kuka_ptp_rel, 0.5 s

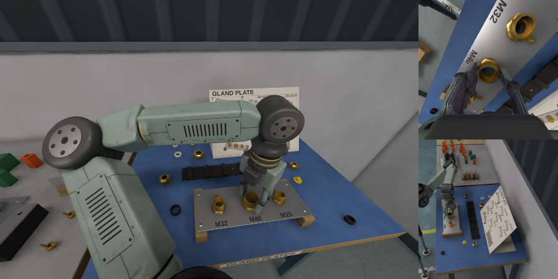R joints -42 113 58 133 52 95 -44, 452 -161 961, 0 0 -100, 83 55 0, 45. Torso joints 577. Base. Camera 243 -11 1323, 81 -11 -58, -13 -99 0

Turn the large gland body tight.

PTP_REL {A1 0.11, A2 -0.27, A3 -0.18, A4 0.09, A5 0.15, A6 0.19, A7 -59.02}
